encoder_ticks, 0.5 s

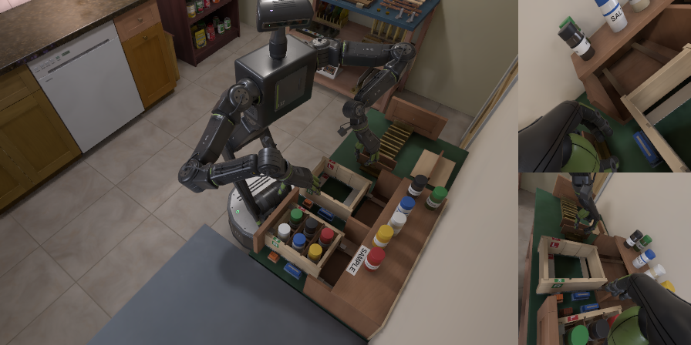R joints 47 63 -23 115 97 -87 -19, 408 -258 264, 0 1 -100, 48 88 0, 96, tips 15 -12 123, 21 106 124, 4 106 125, -13 107 122, -28 104 102. L joints 99 36 -111 127 51 -81 107, 425 110 144, -3 0 -100, -99 -15 3, 27, tips 15 -26 124, 24 -68 126, 6 -68 125, -10 -40 66, -21 -39 60. Torso joints 457. Base. Camera 823 -783 1213, -46 40 -79, 66 75 -1
2586,2765,1789,3354,3154,1056,1834,96,15,-12,123,21,106,124,4,106,125,-13,107,122,-28,104,102,3178,2456,781,3495,2631,1123,3265,27,15,-26,124,24,-68,126,6,-68,125,-10,-40,66,-21,-39,60,457,0,0,2048

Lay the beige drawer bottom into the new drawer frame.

2588,2764,1789,3353,3154,1054,1834,96,15,-12,123,21,106,124,4,106,125,-13,107,122,-28,104,102,3199,2626,733,3381,2627,1286,3059,27,15,-26,124,24,-68,126,6,-68,125,-10,-40,66,-21,-39,60,456,0,0,2048
